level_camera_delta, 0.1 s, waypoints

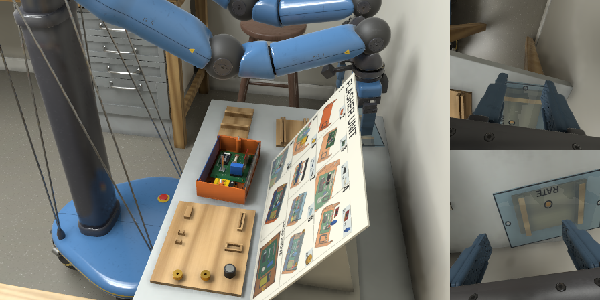R 338 605 900, 12 99 10, 4 -10 99, 94. L 346 610 1074, -1 100 -2, 100 1 -9, 46. Base. Camera 695, 0 62 79, 100 0 0

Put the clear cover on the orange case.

R507516504501500498500 L506516498503494499500 B500500500
